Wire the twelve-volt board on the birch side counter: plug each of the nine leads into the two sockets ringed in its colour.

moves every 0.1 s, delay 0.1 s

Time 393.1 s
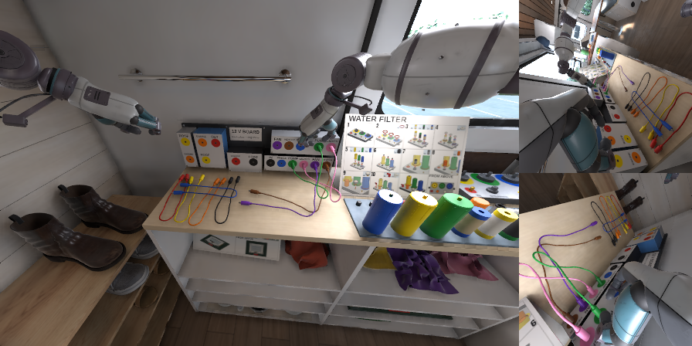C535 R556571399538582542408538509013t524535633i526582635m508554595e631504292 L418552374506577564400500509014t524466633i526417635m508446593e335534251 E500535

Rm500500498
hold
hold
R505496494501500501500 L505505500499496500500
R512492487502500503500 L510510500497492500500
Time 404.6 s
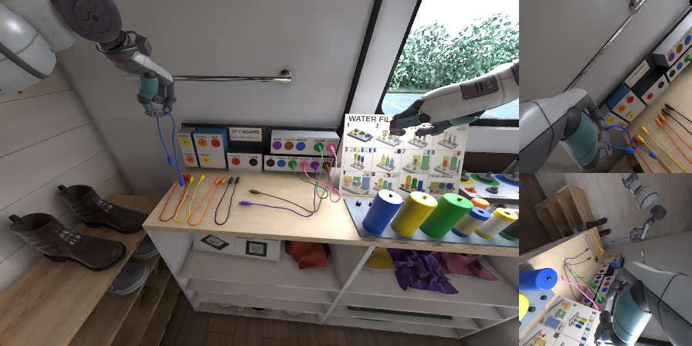C535 R595543353506576564400501509013t524535633i526582635m508554593e672532228 L429541378480598504479500402000t524450633i528433634m509444578e351521278 E500535

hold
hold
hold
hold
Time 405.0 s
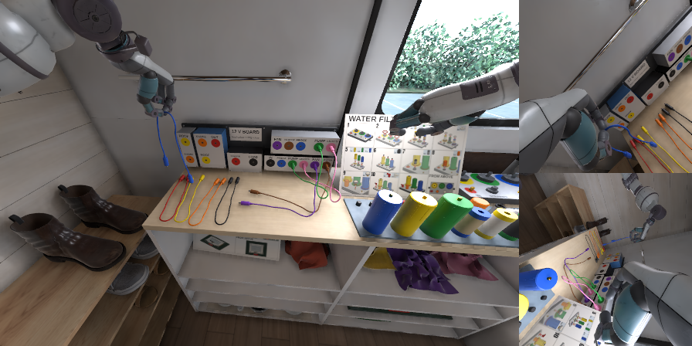C535 R595543353506576564400501509013t524535633i526582635m508554593e672532228 L429541378480598504479500402000t524450633i528433634m509444578e351521278 E500535

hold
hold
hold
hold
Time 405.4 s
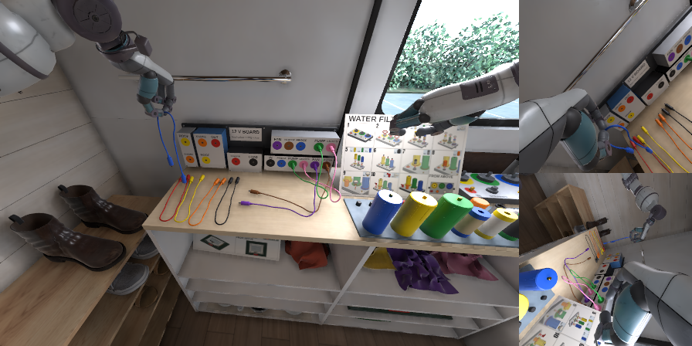C535 R595543353506576564400501509013t524535633i526582635m508554593e672532228 L429541378480598504479500402000t524450633i528433634m509444578e351521278 E500535

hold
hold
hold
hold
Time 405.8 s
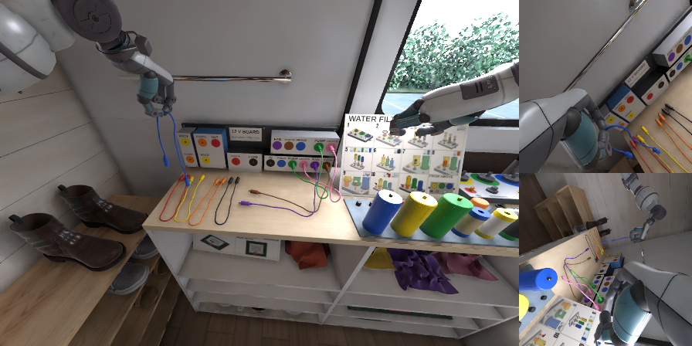C535 R595543353506576564400501509013t524535633i526582635m508554593e672532228 L429541378480598504479500402000t524450633i528433634m509444578e351521278 E500535

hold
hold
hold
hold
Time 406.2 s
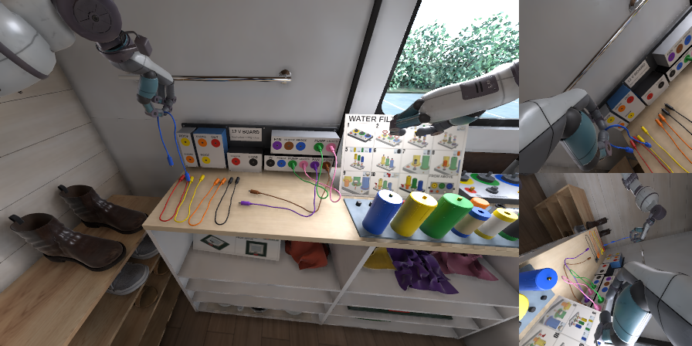C535 R595543353506576564400501509013t524535633i526582635m508554593e672532228 L429541378480598504479500402000t524450633i528433634m509444578e351521278 E500535

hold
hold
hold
L502500500502499499500
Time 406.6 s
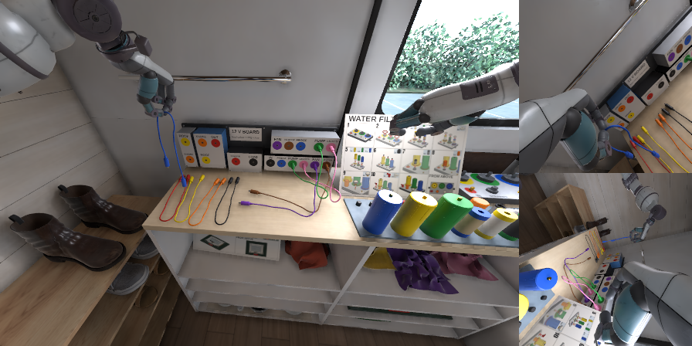C535 R595543353506576564400501509013t524535633i526582635m508554593e672532228 L429541378480598504479500402000t524450633i528433634m509444578e351521278 E500535

L505500501503499499500
L510500501504499499500
L516500502504499499500
L523500503504499499500
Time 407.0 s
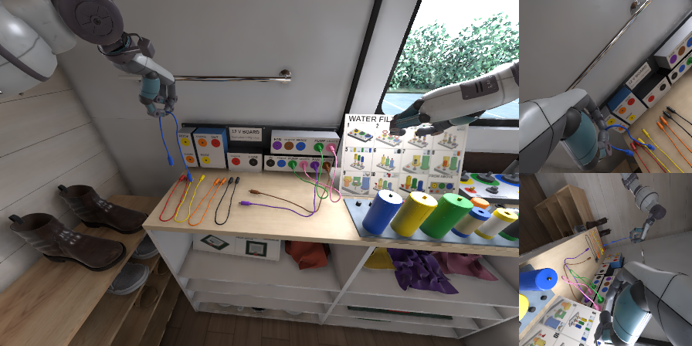C535 R595543353506576564400501509013t524535633i526582635m508554593e672532228 L431541379481598507480503402000t524450633i528433634m509444578e352521278 E500535

L528499505504499499500
L533499506504499500500e515495518
L538499507504499500500e519492521
L545499508504499499500e524491525
